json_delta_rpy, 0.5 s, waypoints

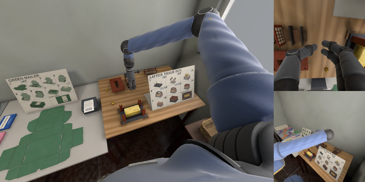R 758 -197 918, -8 0 -100, -100 0 8, 12, tips 0 -18 176, 15 16 178, -15 16 177. Base. Head -19 48. Camera 132 -32 1585, 63 -22 -75, -33 -94 0

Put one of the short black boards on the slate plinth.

{"arm": {"position": {"x": 64.7, "y": -23.1, "z": -23.1}, "rotation": {"roll": -0.2, "pitch": -0.7, "yaw": -0.2}, "grip": 0.07, "index": {"index_x": 0.0, "index_y": 0.1, "index_z": -0.1}, "middle": {"middle_x": 0.0, "middle_y": 0.1, "middle_z": -0.1}}}
